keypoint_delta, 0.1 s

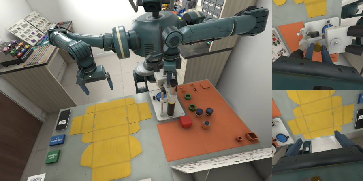R -239 421 423, 0 100 0, -99 0 -15, 110. L 101 431 455, 0 100 -1, 24 1 97, 26. Base. Camera 667, -10 73 68, 99 14 0

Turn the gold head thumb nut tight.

R500500500 L499500500515500482486500517
